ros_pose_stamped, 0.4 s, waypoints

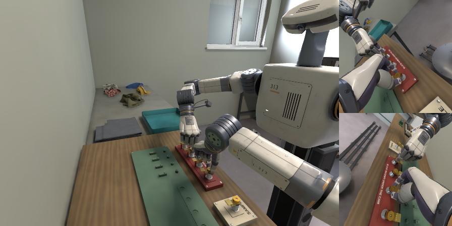R 429 -133 60, 0 0 -100, 24 97 0, 6, tips 13 31 124, 16 61 126, 7 45 63, -10 42 57, -22 41 51. L 432 7 61, 0 0 -100, 23 97 0, 6, tips 19 -32 124, 16 -61 126, 7 -45 63, -10 -42 56, -22 -42 51. Base. Camera 740 439 457, -32 -88 -35, -94 34 0
right_pose: {position: {x: 0.4294, y: -0.1330, z: 0.0602}, orientation: {x: 0.119, y: 0.993, z: 0.002, w: 0.002}}
right_gripper: {position: 0.0064}
right_thumb: {thumb_x: 0.0130, thumb_y: 0.0315, thumb_z: 0.1239}
right_index: {index_x: 0.0159, index_y: 0.0609, index_z: 0.1256}
right_middle: {middle_x: 0.0069, middle_y: 0.0448, middle_z: 0.0631}
right_ring: {ring_x: -0.0100, ring_y: 0.0418, ring_z: 0.0567}
right_little: {little_x: -0.0217, little_y: 0.0411, little_z: 0.0513}
left_pose: {position: {x: 0.4315, y: 0.0072, z: 0.0614}, orientation: {x: 0.118, y: 0.993, z: 0.001, w: 0.001}}
left_gripper: {position: 0.0065}
left_thumb: {thumb_x: 0.0189, thumb_y: -0.0318, thumb_z: 0.1244}
left_index: {index_x: 0.0163, index_y: -0.0613, index_z: 0.1260}
left_middle: {middle_x: 0.0066, middle_y: -0.0452, middle_z: 0.0627}
left_ring: {ring_x: -0.0097, ring_y: -0.0424, ring_z: 0.0562}
left_little: {little_x: -0.0219, little_y: -0.0418, little_z: 0.0510}
base: {forward: 0.0000, left: 0.0000, turn_left: 0.000}

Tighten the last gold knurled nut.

right_pose: {position: {x: 0.4298, y: -0.1335, z: 0.0600}, orientation: {x: -0.135, y: 0.991, z: -0.001, w: 0.002}}
right_gripper: {position: 0.0117}
right_thumb: {thumb_x: 0.0130, thumb_y: 0.0280, thumb_z: 0.1239}
right_index: {index_x: 0.0158, index_y: 0.0640, index_z: 0.1251}
right_middle: {middle_x: 0.0069, middle_y: 0.0443, middle_z: 0.0633}
right_ring: {ring_x: -0.0103, ring_y: 0.0416, ring_z: 0.0568}
right_little: {little_x: -0.0208, little_y: 0.0403, little_z: 0.0518}
left_pose: {position: {x: 0.4310, y: 0.0079, z: 0.0606}, orientation: {x: -0.134, y: 0.991, z: 0.003, w: 0.001}}
left_gripper: {position: 0.0141}
left_thumb: {thumb_x: 0.0190, thumb_y: -0.0264, thumb_z: 0.1245}
left_index: {index_x: 0.0174, index_y: -0.0667, index_z: 0.1261}
left_middle: {middle_x: 0.0066, middle_y: -0.0448, middle_z: 0.0637}
left_ring: {ring_x: -0.0098, ring_y: -0.0410, ring_z: 0.0571}
left_little: {little_x: -0.0214, little_y: -0.0412, little_z: 0.0510}
